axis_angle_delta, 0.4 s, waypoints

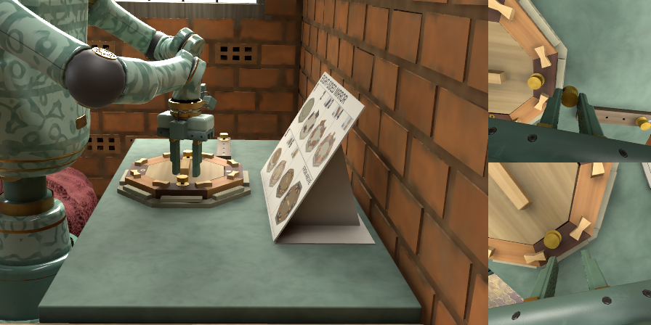R 408 -80 902, 0 0 -100, 97 -23 0, 36. L 354 215 923, 1 1 -100, -3 100 1, 24. Base. Camera 650 -1239 1284, -10 95 -29, 99 11 2

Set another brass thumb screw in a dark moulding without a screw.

right position: 0.0 0.0 0.0; rotation: 0.41 -0.47 -0.78 0.2
left position: -5.5 -13.2 0.0; rotation: -0.02 0.00 1.00 24.8; gripper: 0.0
